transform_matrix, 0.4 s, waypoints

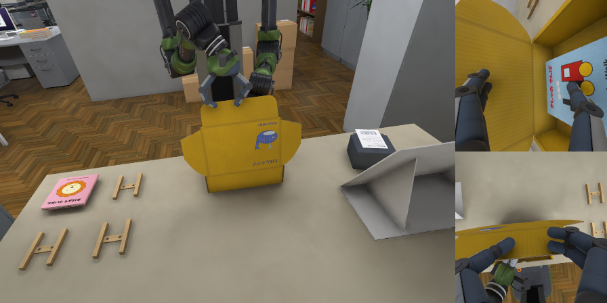R 612 -35 283, 43 -6 -90, -2 -100 6, 46, tips 0 -32 129, 12 31 131, -12 31 131. L 585 -3 113, 78 -49 -38, -38 10 -92, 126, tips 0 70 147, 12 -74 146, -12 -73 147. Base. Camera 1224 -75 595, -79 4 -61, 12 99 -8
right matrix: 0.905 -0.015 0.425 0.612 0.013 -0.998 -0.064 -0.035 0.425 0.064 -0.903 0.283; gripper: 0.046; thumb: 0.000 -0.032 0.129; index: 0.012 0.031 0.131; middle: -0.012 0.031 0.131
left matrix: -0.490 -0.382 0.784 0.585 -0.865 0.101 -0.491 -0.003 0.109 -0.919 -0.380 0.113; gripper: 0.126; thumb: 0.000 0.070 0.147; index: 0.012 -0.074 0.146; middle: -0.012 -0.073 0.147
base: 0.000 0.000 0.000

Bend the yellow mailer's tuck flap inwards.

right matrix: 0.906 -0.024 0.422 0.586 0.005 -0.998 -0.068 -0.035 0.423 0.064 -0.904 0.263; thumb: 0.000 -0.033 0.130; index: 0.012 0.032 0.130; middle: -0.012 0.032 0.131
left matrix: -0.485 -0.397 0.779 0.588 -0.867 0.098 -0.489 -0.002 0.118 -0.913 -0.391 0.111; thumb: 0.000 0.085 0.141; index: 0.012 -0.073 0.147; middle: -0.012 -0.074 0.146
